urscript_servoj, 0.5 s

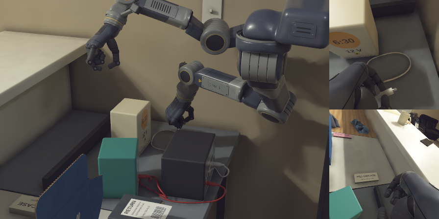R joints -25 85 -12 26 43 -84 -26, 576 188 341, -22 10 -97, 42 91 0, 10, tips 18 29 107, 18 65 108, 6 44 74, -10 40 66, -22 39 60. L joints -78 49 73 78 -41 -75 50, 466 -106 80, -18 -52 -83, -76 -46 46, 1, tips 18 -34 106, 19 -55 108, 7 -45 62, -10 -43 56, -22 -42 51. Torso joints 624. Base. Camera -329 1319 831, 48 -78 -39, -85 -53 0
servoj([-0.4401, 1.4800, -0.2164, 0.4536, 0.7558, -1.4738, -0.4488]) # right
rq_move(227) # right
set_thumb([0.018, 0.029, 0.107]) # right
set_index([0.018, 0.065, 0.108]) # right
set_middle([0.006, 0.044, 0.074]) # right
set_ring([-0.010, 0.040, 0.066]) # right
set_little([-0.022, 0.039, 0.060]) # right
servoj([-1.3613, 0.8616, 1.2822, 1.3588, -0.7226, -1.3084, 0.8675]) # left
rq_move(253) # left
set_thumb([0.018, -0.034, 0.106]) # left
set_index([0.019, -0.055, 0.108]) # left
set_middle([0.007, -0.045, 0.062]) # left
set_ring([-0.010, -0.043, 0.056]) # left
set_little([-0.022, -0.042, 0.051]) # left
set_torso([0.624])
set_base([0.000, 0.000, 0.0000])

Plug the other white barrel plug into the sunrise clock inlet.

set_thumb([0.017, 0.029, 0.108]) # right
set_index([0.017, 0.065, 0.108]) # right
set_little([-0.021, 0.039, 0.060]) # right
servoj([-1.3407, 0.8950, 1.3392, 1.3623, -0.8087, -1.3184, 1.1728]) # left
rq_move(255) # left
set_thumb([0.019, -0.042, 0.102]) # left
set_index([0.020, -0.048, 0.104]) # left
set_little([-0.021, -0.041, 0.051]) # left
set_base([0.000, 0.000, 0.0001])
